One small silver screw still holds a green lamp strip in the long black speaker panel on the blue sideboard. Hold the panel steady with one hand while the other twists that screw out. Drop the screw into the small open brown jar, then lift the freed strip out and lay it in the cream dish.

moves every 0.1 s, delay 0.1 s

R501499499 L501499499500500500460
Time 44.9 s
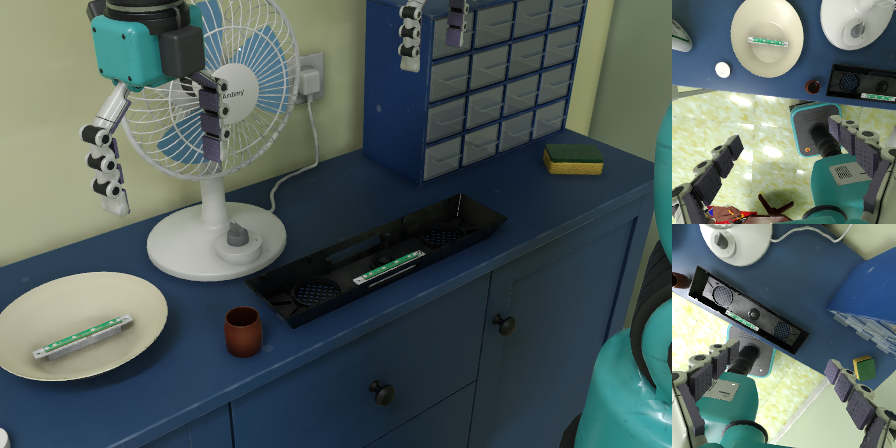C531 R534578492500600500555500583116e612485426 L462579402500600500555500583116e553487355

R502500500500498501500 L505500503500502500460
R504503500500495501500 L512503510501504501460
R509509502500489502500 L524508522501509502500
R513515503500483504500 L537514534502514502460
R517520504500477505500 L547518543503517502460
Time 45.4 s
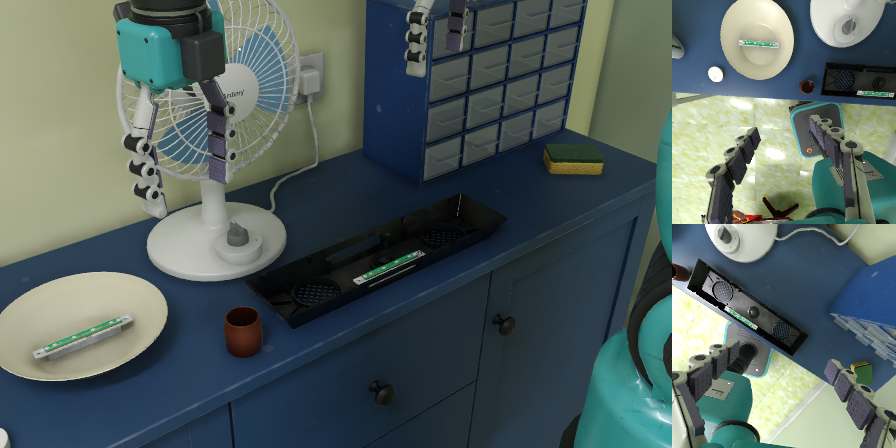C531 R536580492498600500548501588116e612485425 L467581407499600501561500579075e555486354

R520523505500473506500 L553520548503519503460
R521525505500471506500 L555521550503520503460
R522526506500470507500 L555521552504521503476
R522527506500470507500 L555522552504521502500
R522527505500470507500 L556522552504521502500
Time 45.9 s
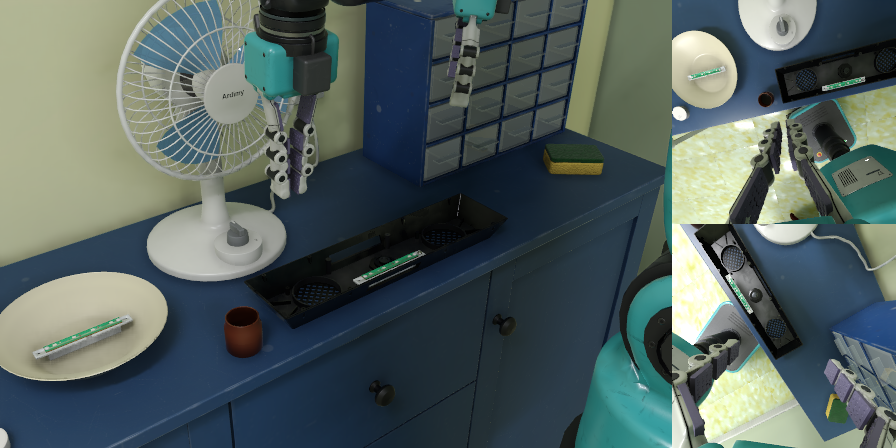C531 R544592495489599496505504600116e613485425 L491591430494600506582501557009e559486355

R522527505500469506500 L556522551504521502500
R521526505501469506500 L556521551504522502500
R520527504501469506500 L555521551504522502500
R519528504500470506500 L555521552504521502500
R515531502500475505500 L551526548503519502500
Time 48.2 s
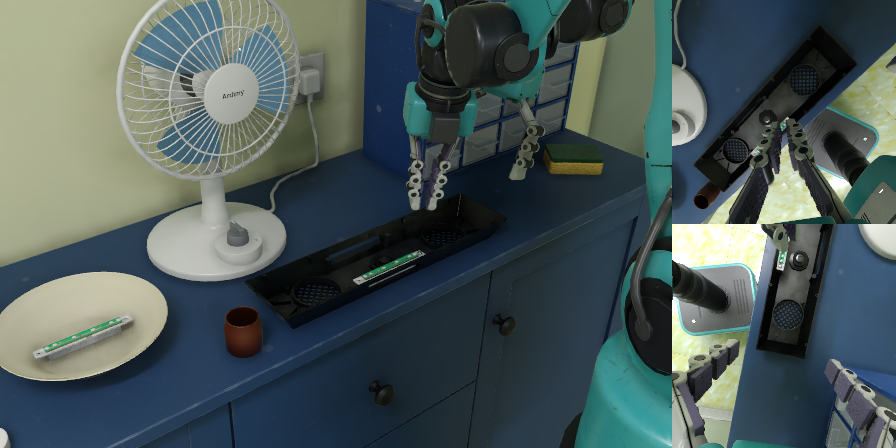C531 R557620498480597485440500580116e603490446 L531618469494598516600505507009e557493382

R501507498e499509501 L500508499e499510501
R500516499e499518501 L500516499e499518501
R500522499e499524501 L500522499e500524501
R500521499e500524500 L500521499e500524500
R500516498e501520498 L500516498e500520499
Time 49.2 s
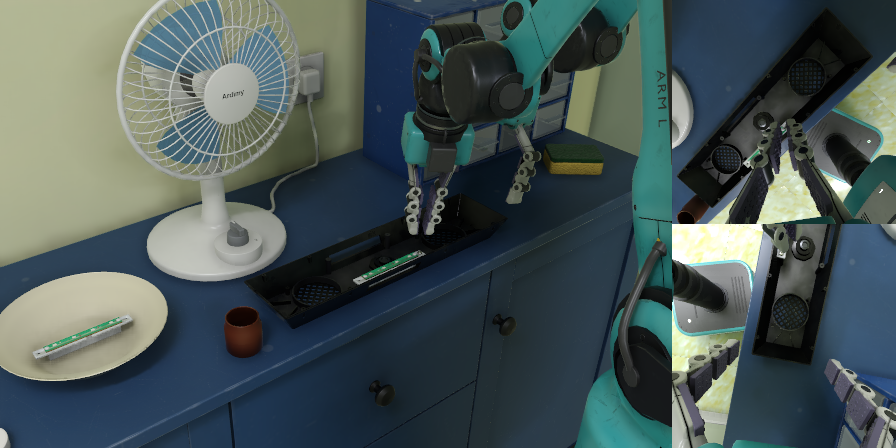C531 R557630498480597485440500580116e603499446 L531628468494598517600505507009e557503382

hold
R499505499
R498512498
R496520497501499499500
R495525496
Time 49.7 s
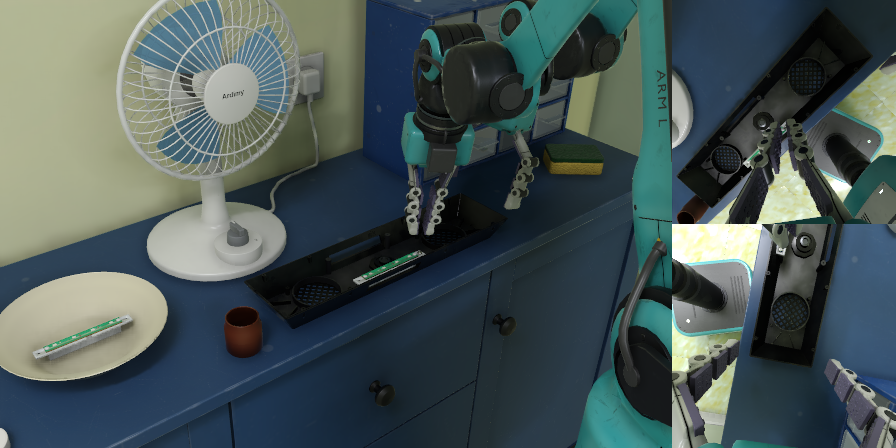C531 R556633497480597485440500580116e602500448 L531628468494598517600505507009e557503382

R495524496
R496519496500500500500
R498510497
hold
hold
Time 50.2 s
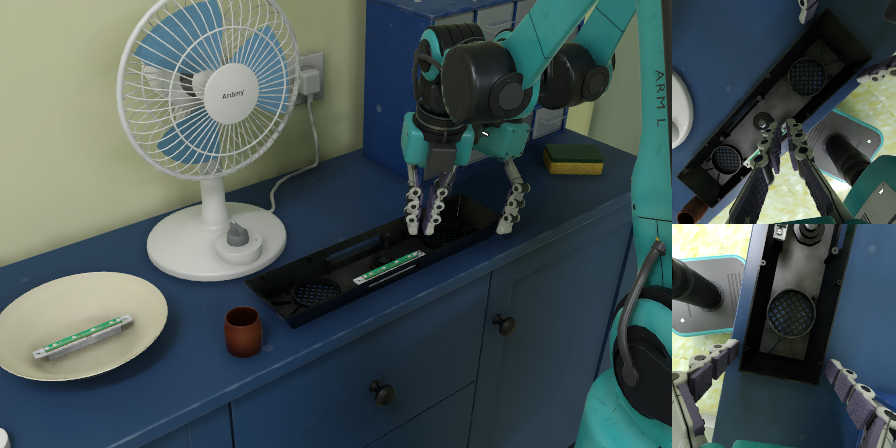C531 R554643496481597485439500579116e596505456 L531628468494598516600505507009e557503382

R500499499500500500481
hold
hold
R501498499
hold
hold
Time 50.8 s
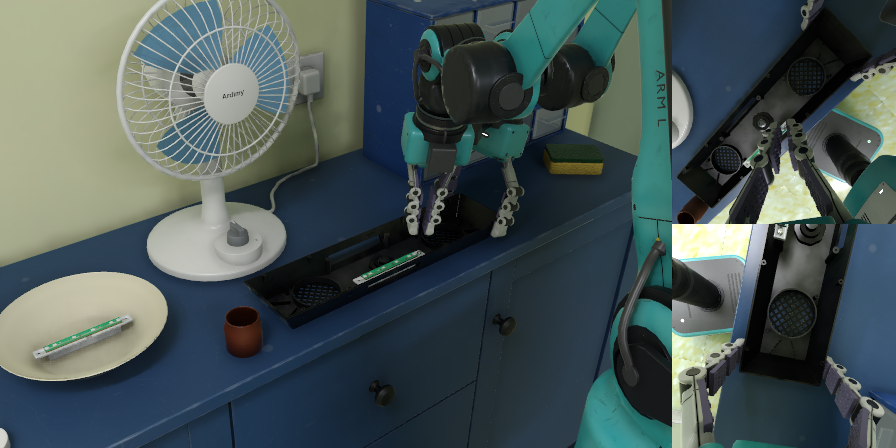C531 R554643496481597485439500579100e596505456 L531628468494598516600505507009e557503382

R500498499500500500495
hold
hold
hold
L501504500
L501509500501499500500
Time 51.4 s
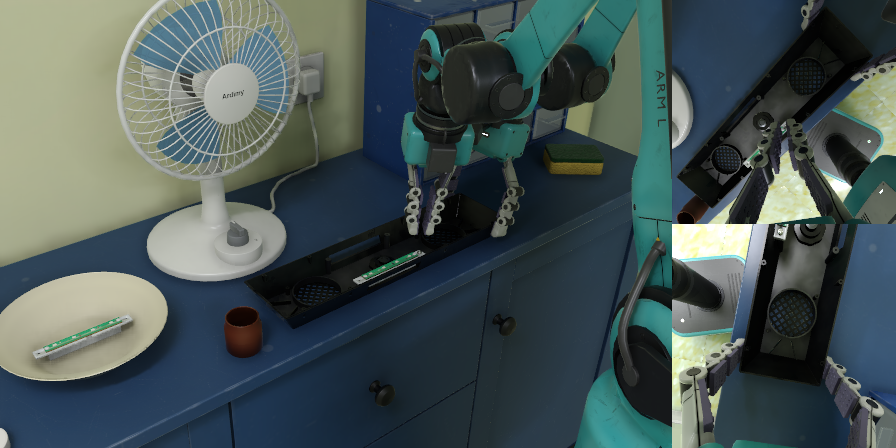C531 R554643496481597485439500579100e596505456 L531628468494598516600505507009e557503382

L501514500
L500514500
L500513499
L500510499
L501509499
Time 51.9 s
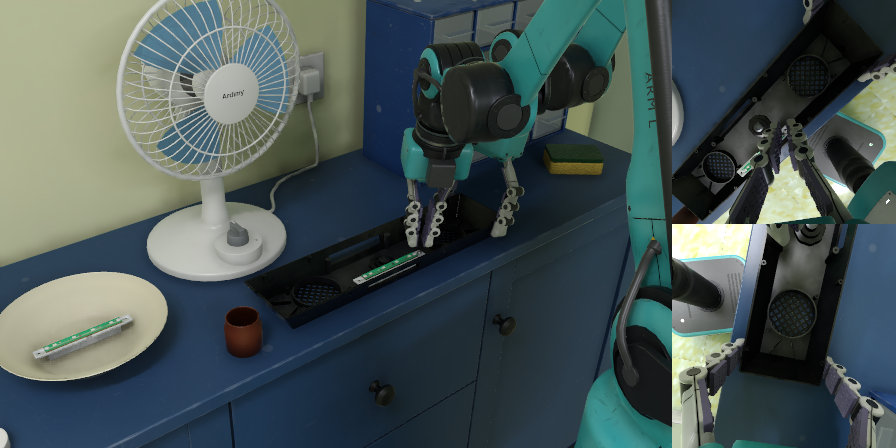C531 R554643496481597485439500579100e596505456 L531634469493598517600505508009e556505387

L501509499
hold
L500506499500500500491
R500498499
hold
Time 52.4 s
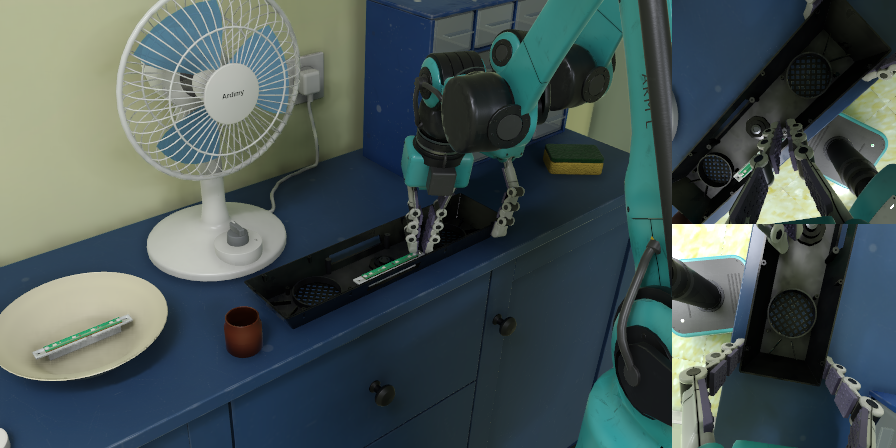C531 R554643496480597485439500579100e596505457 L531636469493598517600506508009e556506389

hold
hold
hold
hold
hold
L501506499500499499500
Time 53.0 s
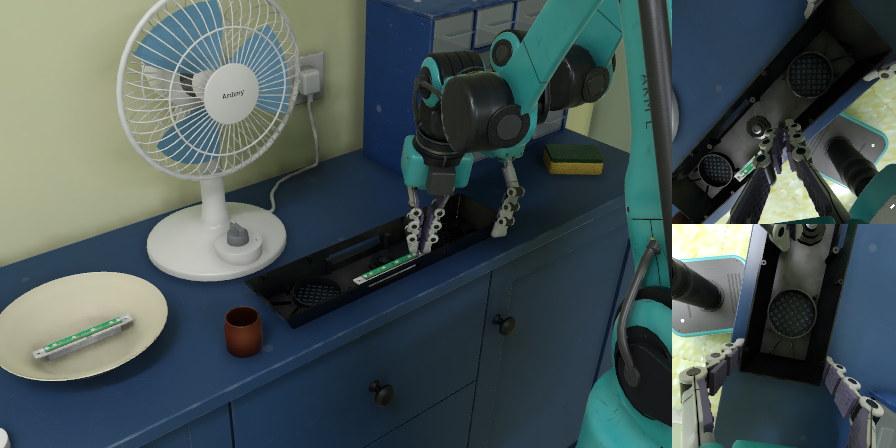C531 R554643496480597485439500579100e596505457 L531636469493598517599506508005e556506389

L500506499500493499500
L500506499501485499500
L499506499501474499500
L499506498501464499500
L498506498500456499500
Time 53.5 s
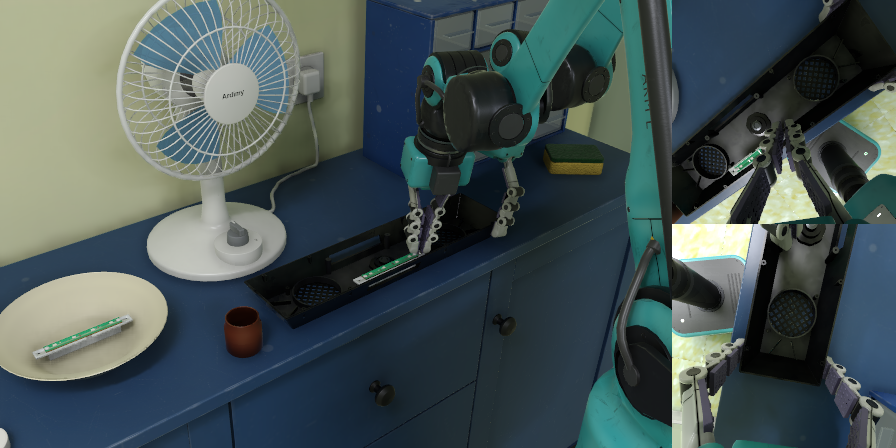C531 R554643496480597485439500579100e596505457 L531636469490598516597505524004e556506389

L498506498500451499500
L498506498500449499500
L499506497501448500500
L499506497501451500500
L499506497501457500500
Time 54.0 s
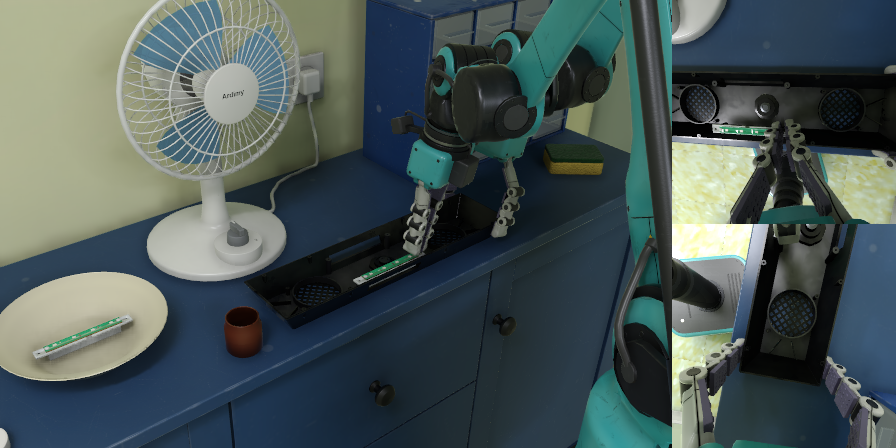C531 R554643496480597485439500579100e596505457 L530636468483598505555505583004e557508392

L500506498501471500500
hold
hold
hold
hold
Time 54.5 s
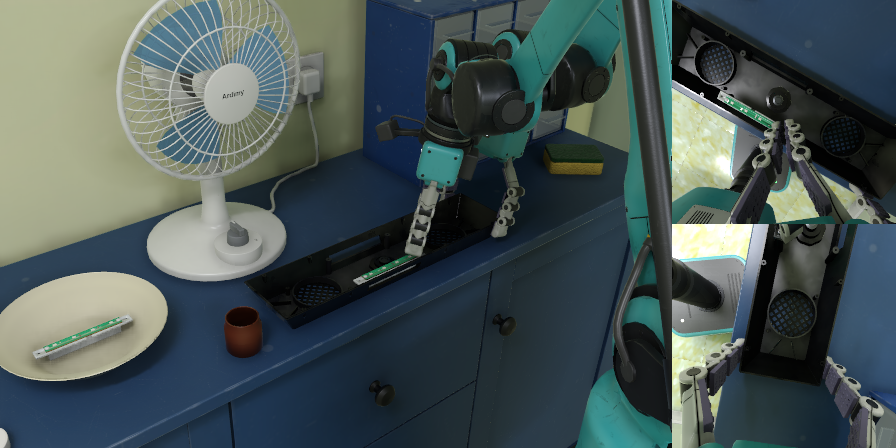C531 R554643496480597485439500579100e596505457 L529636468481598499518505598004e557509394

L500502499500500499510
L501498499500501499503
L501496500500510500500
L501495500501521500500
L502495500501538500500
L503496501500552500500
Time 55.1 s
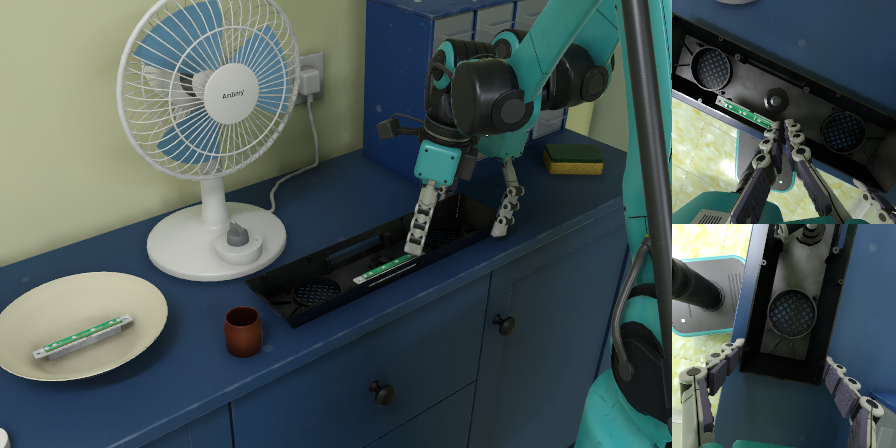C531 R554643497481597485439500579100e596505456 L529636468482598500529505595005e558509393

L503497501500561501500
L503498501500563501500
L503499499500559500500
L503499499500552500500
L502503499501534500500
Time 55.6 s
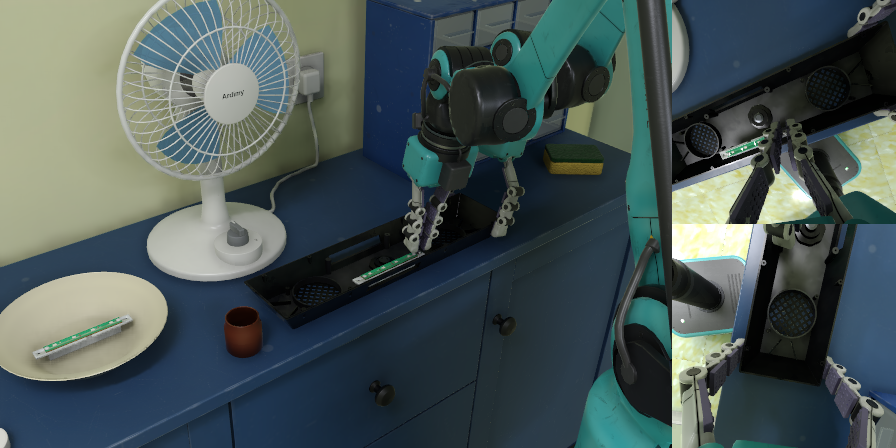C531 R554643496480597485439500579100e596505456 L531635469489598514593505537008e557506389

L501507499
L501506499
L500505499500501500492
hold
hold
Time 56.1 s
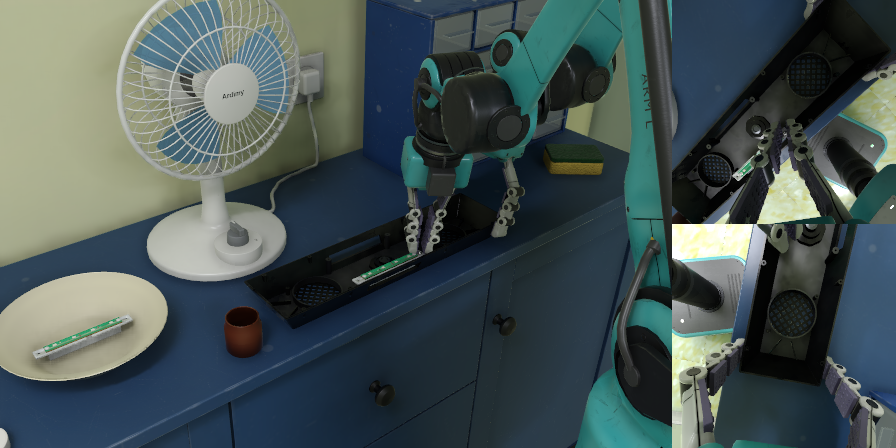C531 R554643496480597485439500579100e596505457 L531636469493598518600505508008e556506388

hold
hold
hold
hold
hold
L500505499500498500500
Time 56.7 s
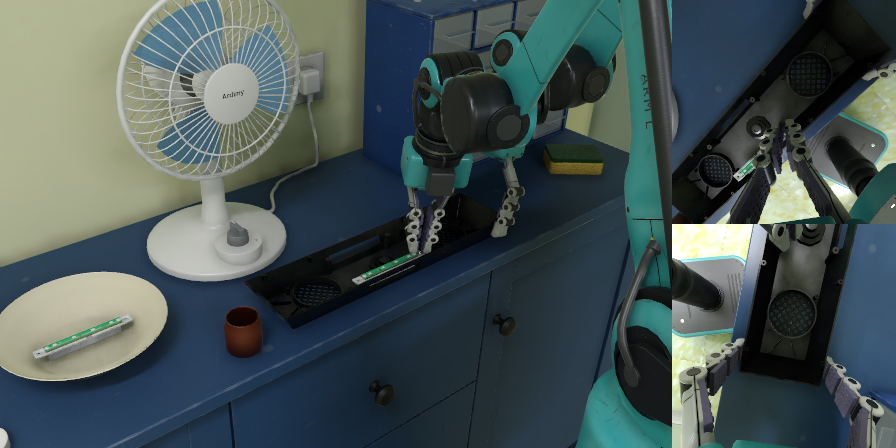C531 R554643496480597485439500579100e596505457 L531636469493598518600506508005e556506388

L500505499500492499500
L500505499500484499500
L499505499500473499500
L499505499500464499500
L498505499500456499500
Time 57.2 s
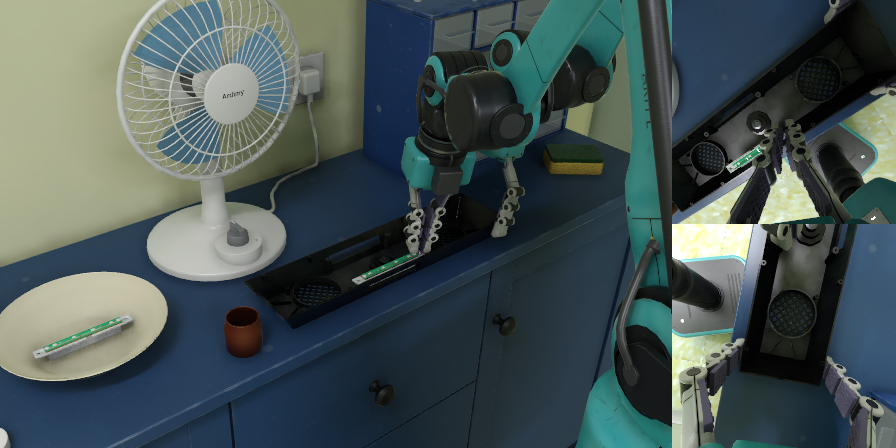C531 R554643496480597485439500579100e596505457 L531636469490598515595506530005e556506389

L498505498500451499500
L498505498501448500500
L498505497501448500500
L499505497501450500500
L499504497501456499510
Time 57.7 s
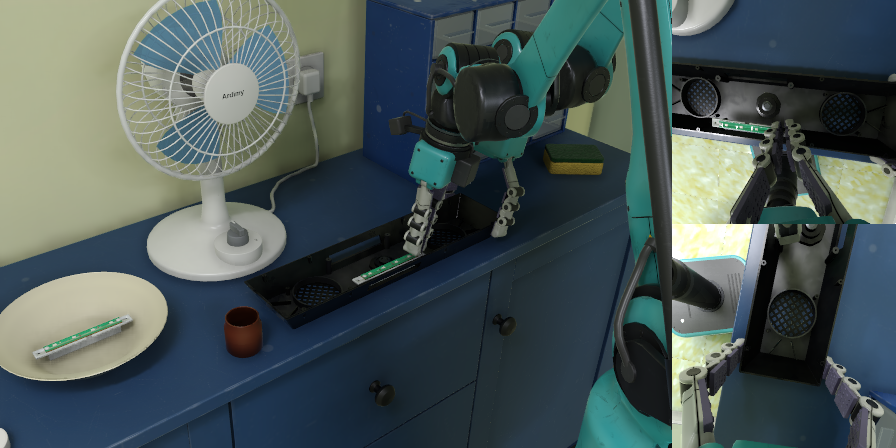C531 R554643496480597485439500579100e596505457 L530636468482598504549505587005e558508392

L500501498501470500503
L500498499501487500500
L501496499500505500500
L501496499500520500500
L501496500500538500500
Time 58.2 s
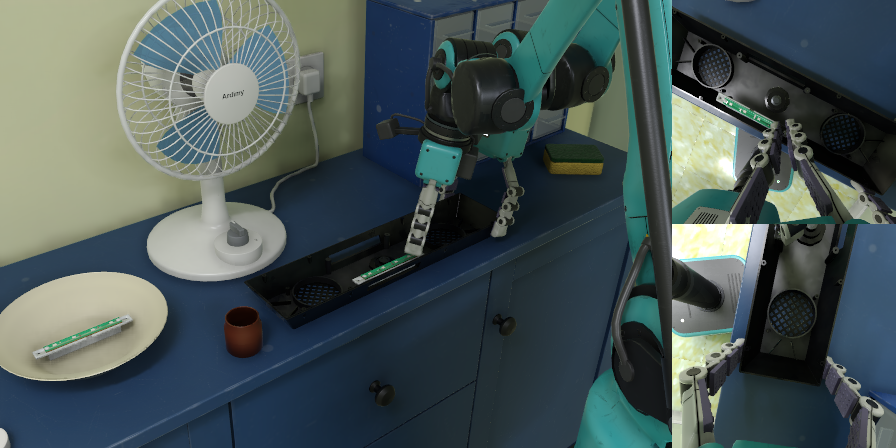C531 R554643496480597485439500579100e596505456 L529636468482598499525505597008e558509394

L502497501501552500500
L503498501501561500500
L503499500501563500500
L503499500500559501500
L503499500500551501500
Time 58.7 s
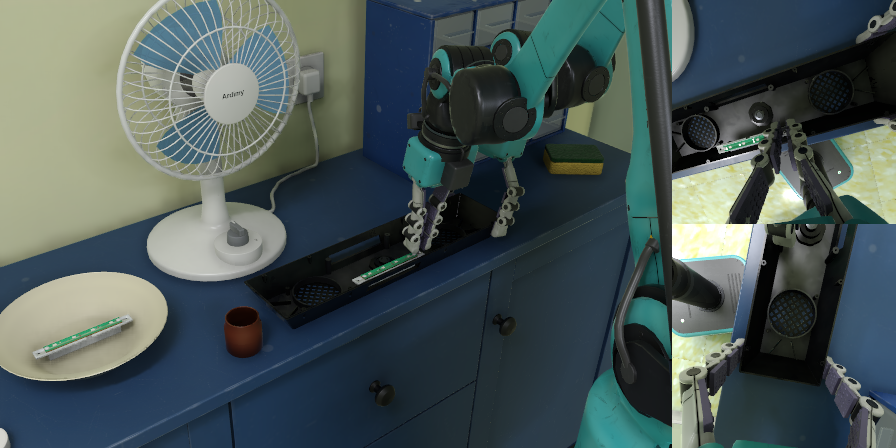C531 R554643496480597485439500579100e596505456 L530635469488598514589505545008e557506389

L502503499500533501500
L501506498500516500500
L501506498
L500505499500501500495
L500504499
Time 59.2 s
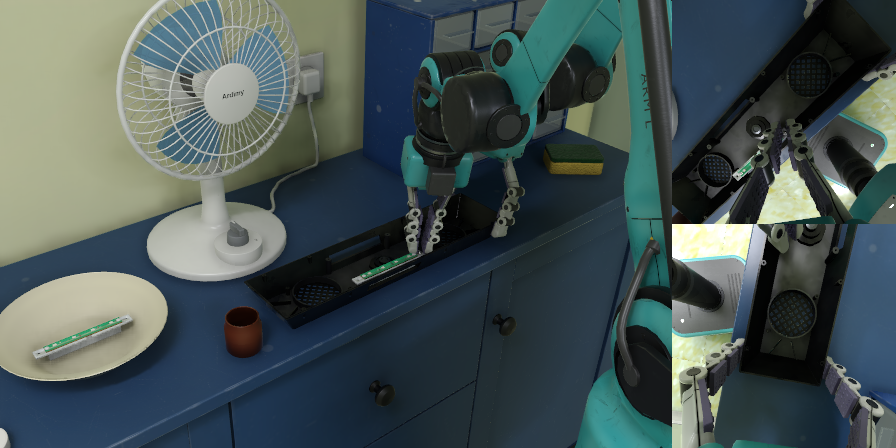C531 R554643496480597485439500579100e596505457 L531636469493598517600505508008e556506388

hold
hold
hold
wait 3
L501504499500498499500
L500504499500492499500
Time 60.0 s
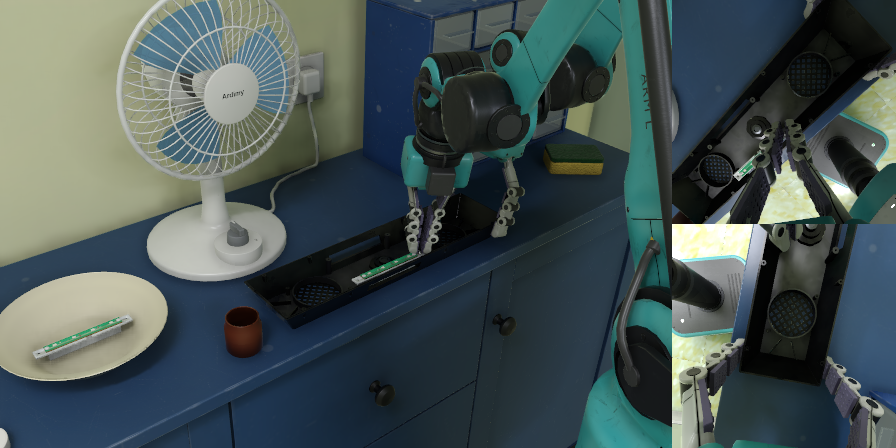C531 R554643496480597485439500579100e596505457 L531636469493598517600506508005e556506388

L500504499500484499500
L499504499500473499500
L499504499500464499500
L498504499501456500500
L498504498501451500500
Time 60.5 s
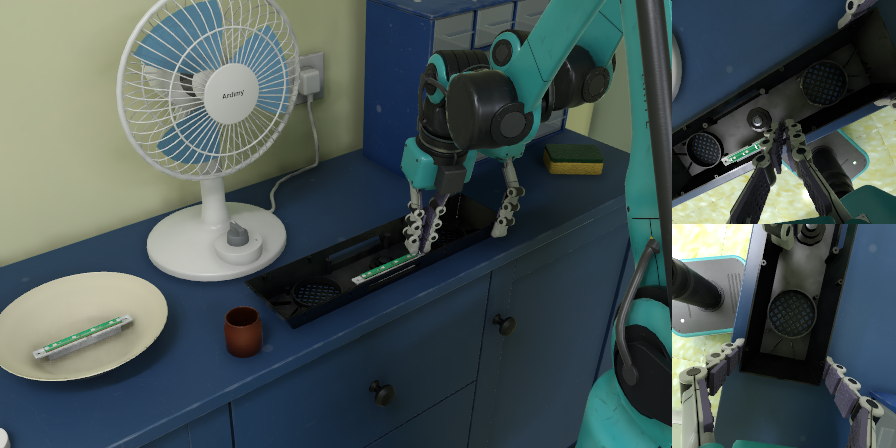C531 R554643496480597485439500579100e596505457 L530636469488598513591505542005e556507389

L498504498501448500500
L498504498501447499500
L499504497501450499500
L499504497501456500500
L500504498500471500500
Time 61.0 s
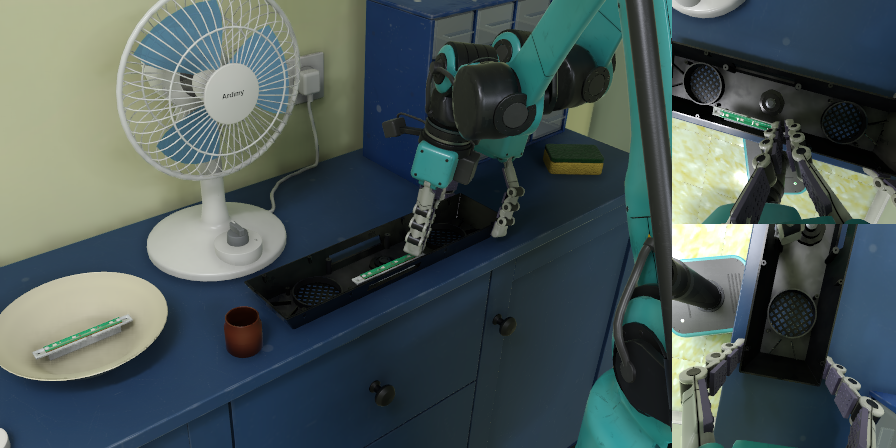C531 R554643496480597485439500579100e596505457 L529636468482598502536505593005e557508393

hold
hold
L500504499501498500500
hold
L500503499501499500510
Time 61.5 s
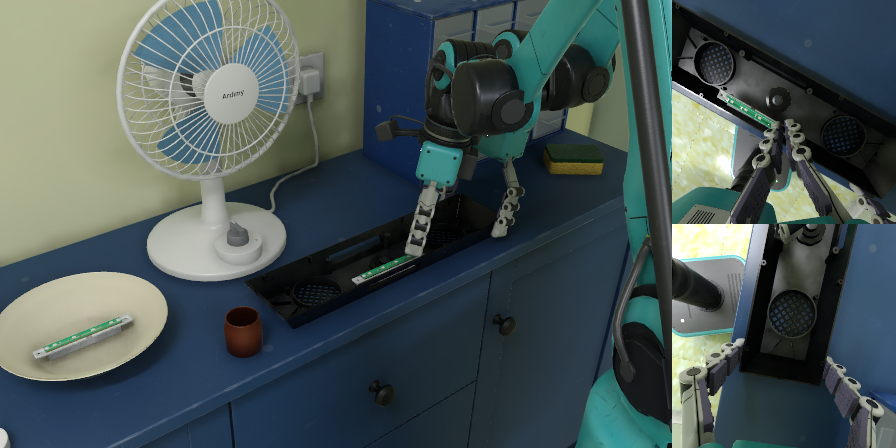C531 R554643496480597485439500579100e596505457 L529636468482598498519505598005e557509394

L500500499500499500503
L500497499500500500500
L500496500500509500500
L501496500501521500500
L502496500501538500500
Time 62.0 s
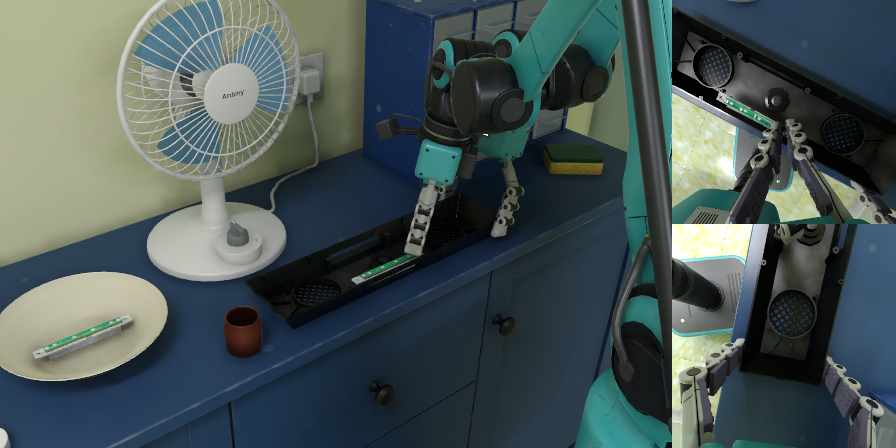C531 R554643496481597485439500579100e596505456 L529636468482598500525505597008e557509394

L502497500500552500500
L502498501500561501500
L503499501500563501500
L503499500501559501500
L503499499500551500500
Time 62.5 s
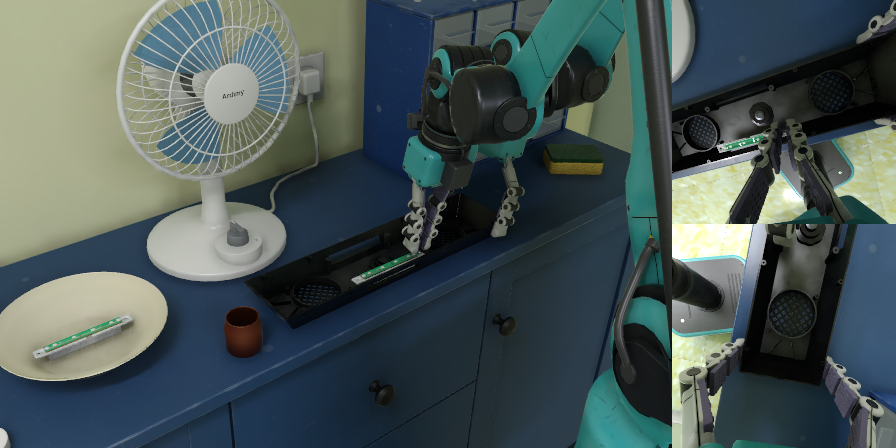C531 R554643496480597485439500579100e596505456 L530635469487598513589505545008e557506389

L502502499500533500500
L502506499500516500500
L501505499
L500504499500501500495
L500503499
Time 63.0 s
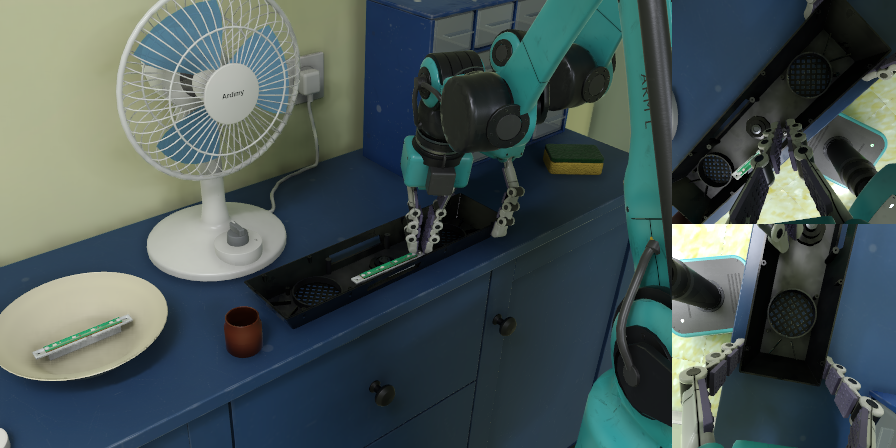C531 R554643496480597485439500579100e596505457 L531636469493598517600505508008e556506388

hold
hold
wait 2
L501503499500498500500
L500503499500488500500
L499503499500476499500
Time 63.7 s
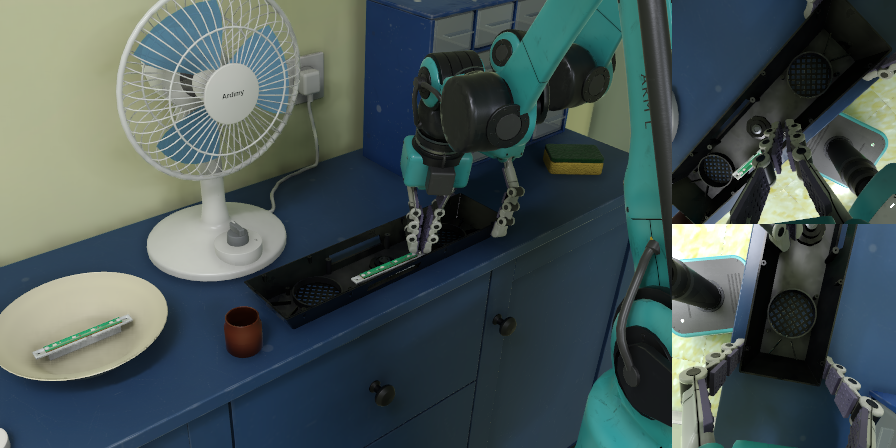C531 R554643496480597485439500579100e596505457 L531636469493598517600506508005e556506388

L498503499501459499500
L498503498501446499500
L498503498501438500500
L498503497500436499500
L498503497500440499500
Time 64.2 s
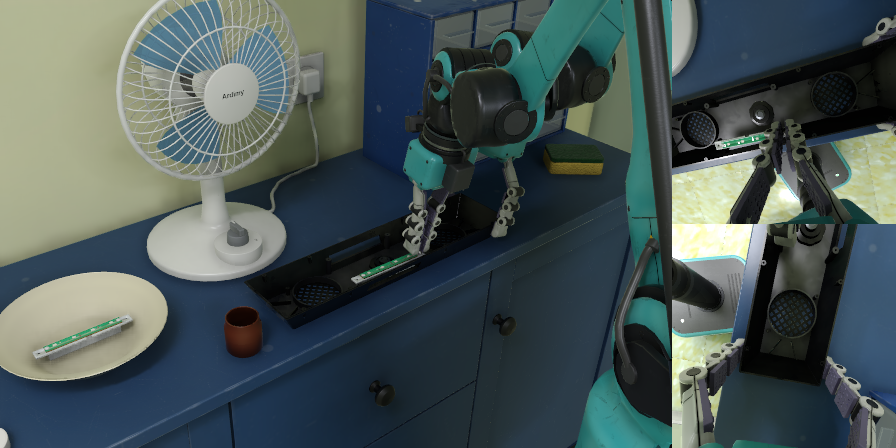C531 R554643496480597485439500579100e596505457 L530636469485598510576505565005e557507390

L499503497501448500510
L499500498501466500503
L500497499501485500500
L500496499500505500500
L501496499500520500500
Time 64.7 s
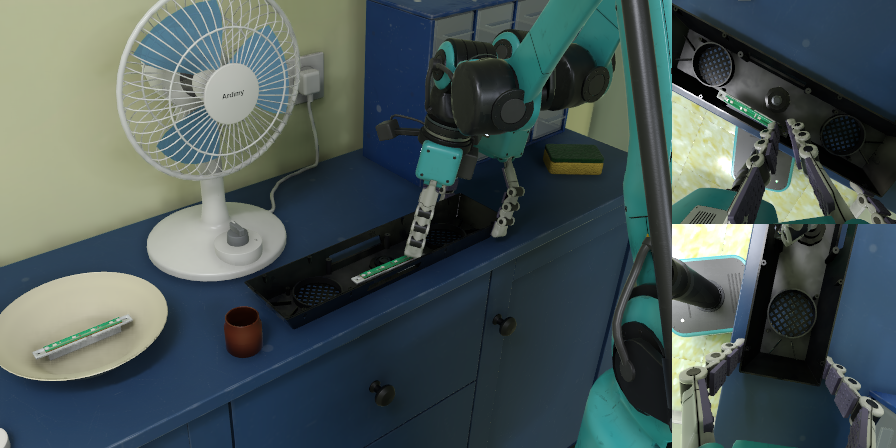C531 R554643496480597485439500579100e596505456 L529636468482598499520505598015e557509394

L502497500501538500500
L502497500501552500500
L502498501501560501500
L503498500500562501500
L503499500500559501500
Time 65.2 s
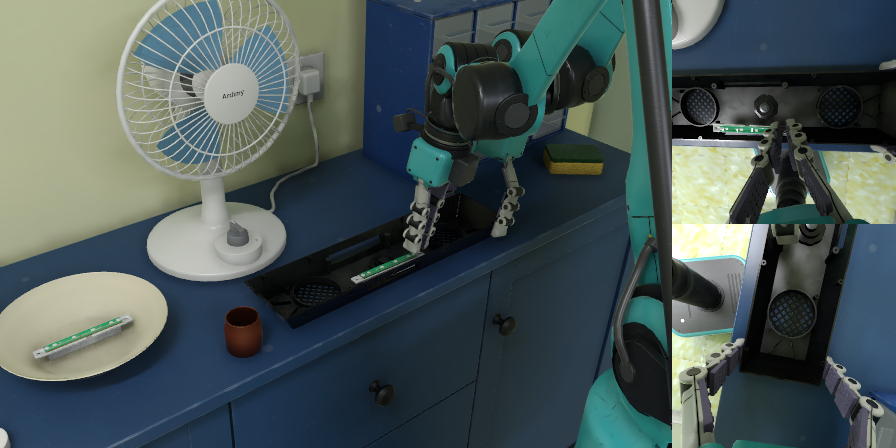C531 R554643496480597485439500579100e596505456 L530635469485598509572505569008e557507390

L503499500500552500500
L502502499500534500500
L501505499
hold
L500503499500501500492
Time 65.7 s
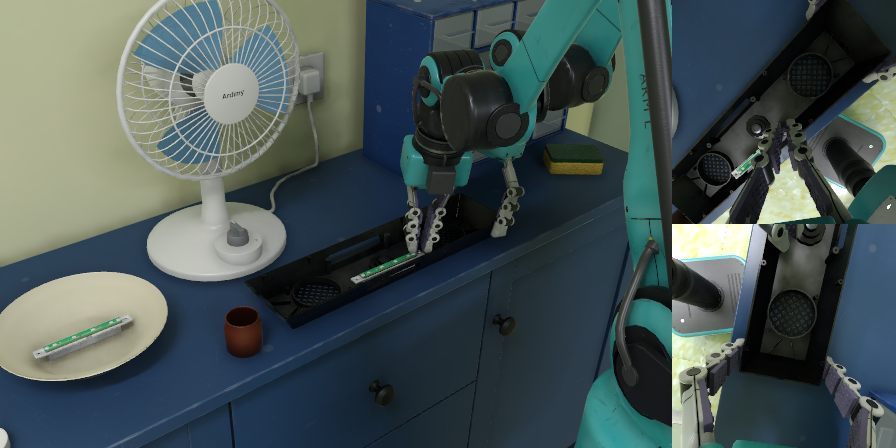C531 R554643496480597485439500579100e596505456 L531636469493598517599505509008e556506388

hold
hold
hold
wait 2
L501502499500497500500
L500502499500487500500
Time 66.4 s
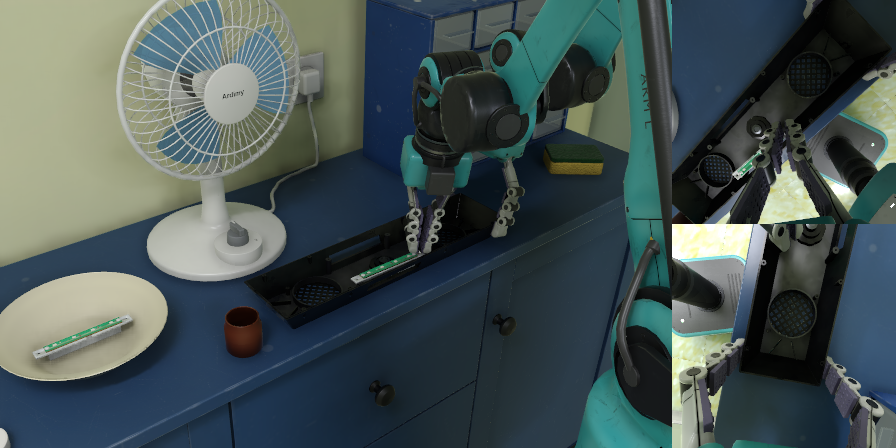C531 R554643496480597485439500579100e596505457 L531636469493598517600506508005e556506388

L499502499500474499500
L498502498501457499500
L498502498501442499500
L498502497500433500500
L498502497500431499500
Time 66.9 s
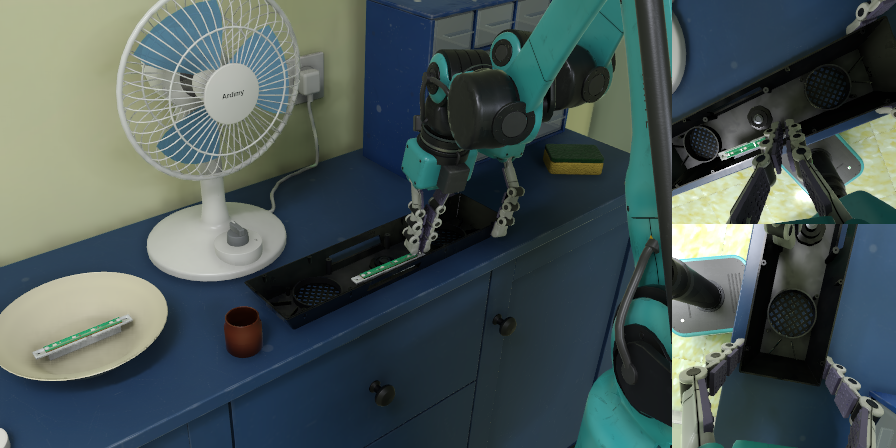C531 R554643496480597485439500579100e596505457 L530636469486598513585505552005e557507390

L498502497501436500500
L499502497501444500510
L499500498501463500503
L500497499501483500500
L500497499501505500500
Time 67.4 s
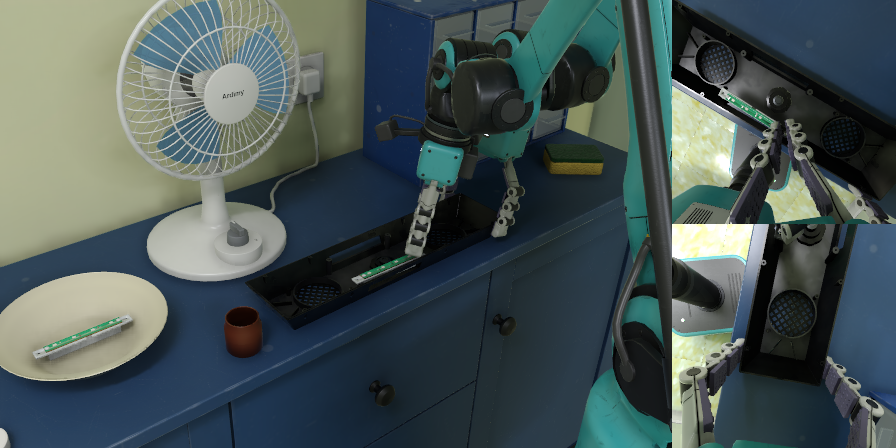C531 R554643496481597485439500579100e596505457 L529636468482598497513505599014e557509394

L501496499501522500500
L502496500500541500500
L502497501500556500500
L502498502500565500500
L503498501500568500500
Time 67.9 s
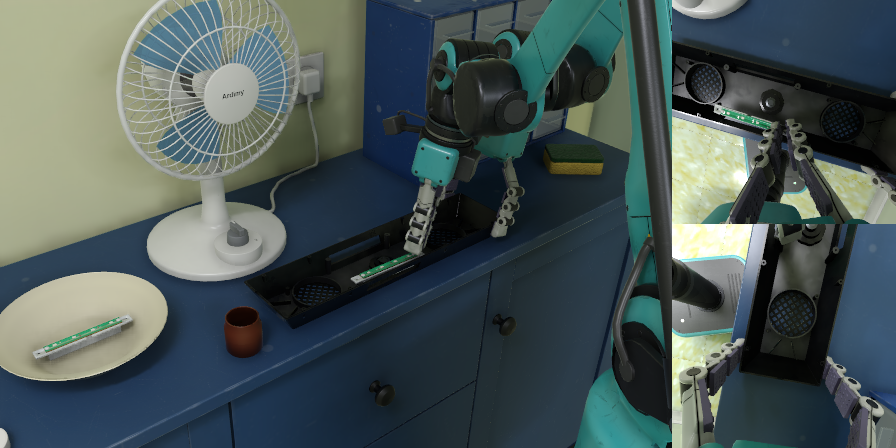C531 R554643496480597485439500579100e596505456 L530635468483598505551505586008e558508391

L503498500501564501500
L503499499501556501500
L502502499501536501500
L502504499500517500500
L501504499
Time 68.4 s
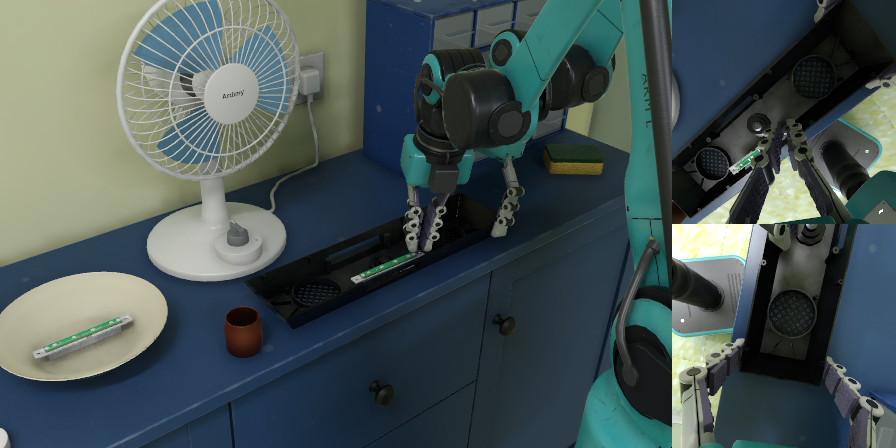C531 R554643496480597485439500579100e596505456 L531636469493598517599505513008e556506388

L501502499500501500492
L500502499500500500500
hold
hold
hold
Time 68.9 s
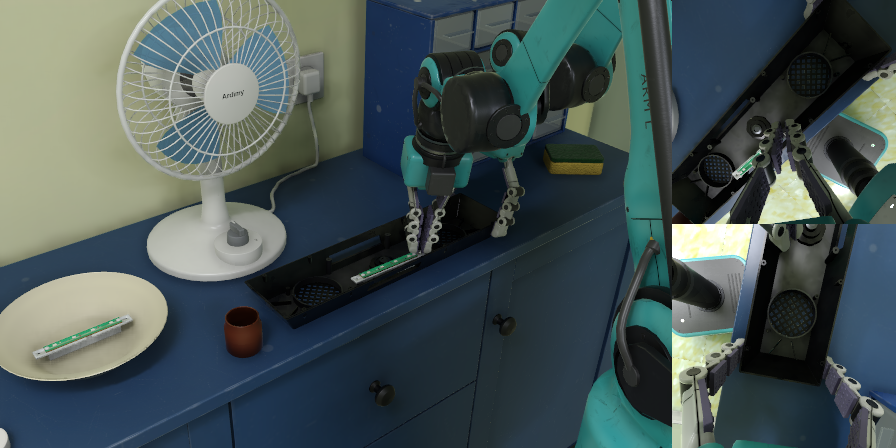C531 R554643496480597485439500579100e596505457 L531636469493598517600506508005e556506388

hold
L500502499500498500500
L500502499500488499500
L499502499500474499500
L498502498500456499500
L498502498500442500500
L498501497500433500500
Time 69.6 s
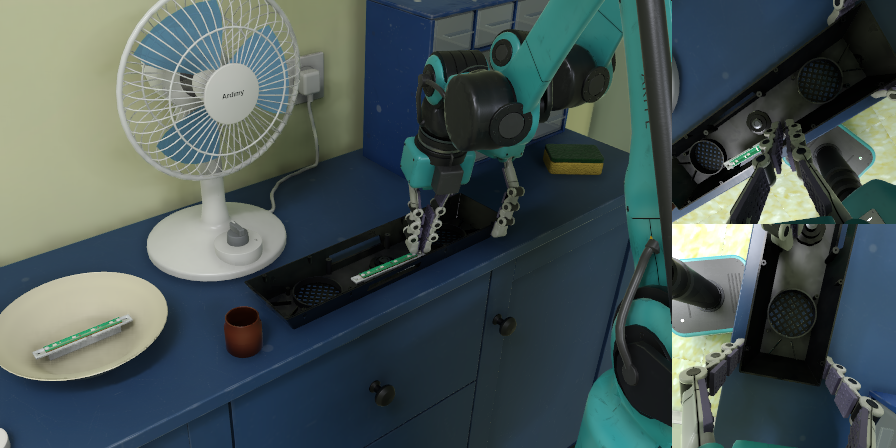C531 R554643496480597485439500579100e596505457 L530636469489598515594505535005e556506389

L498501497501431500500
L498501497501435499500
L499501497501444499500
L499501498501463500500
hold
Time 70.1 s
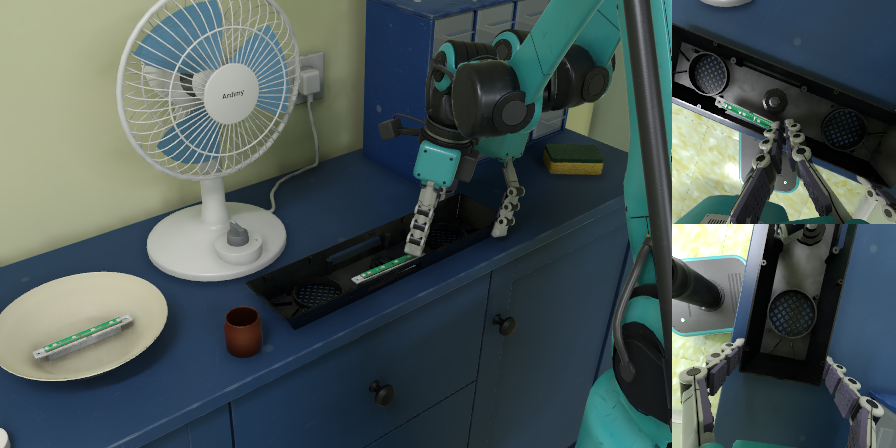C531 R554643496481597485439500579100e596505457 L529636468482598499523505597005e557509394

L500501499
hold
hold
L501499499500499500510
L501497499500501500503
L501496500500510500500
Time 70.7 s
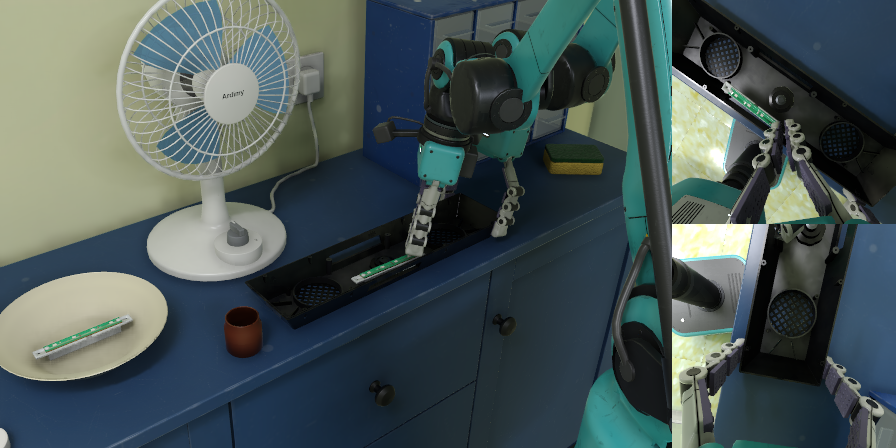C531 R554643496481597485439500579100e596505456 L529636468482598497508505600005e557509394

L501496500500523500500
L501497501501541500500
L502497501501556500500
L502498501500565500500
L503498500500567501500
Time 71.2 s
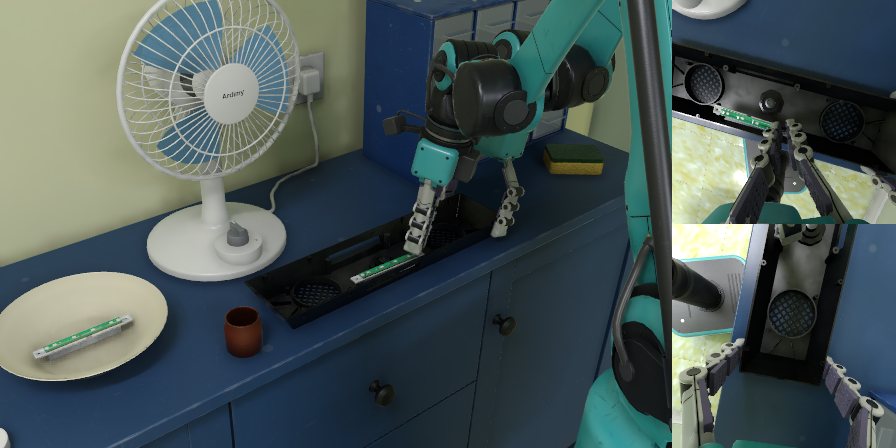C531 R554643496480597485439500579100e596505456 L530635469483598505551505586008e558508391

L503498500500564501500
L503499500501556500500
L502501499500537500500
L501504499500517500492
hold
